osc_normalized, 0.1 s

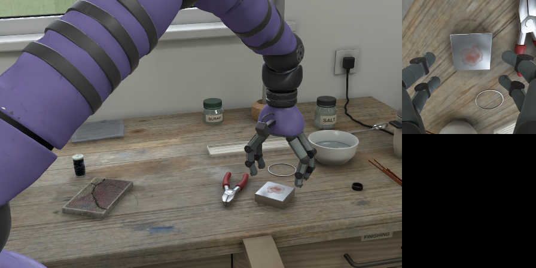R 657 54 63, 0 0 -100, -22 98 0, 84, tips 18 -50 147, 18 50 146, -18 50 146, -18 -50 146. Camera 12 -421 474, 62 69 -38, 73 -68 -4

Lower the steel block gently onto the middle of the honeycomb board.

[-0.017, 0.004, -0.001, 0.000, 0.000, 0.000, -0.33, 0.000, 0.000, 0.000, 0.000, 0.000, 0.000, 0.000, 0.000, 0.000, 0.000, 0.000, 0.000]
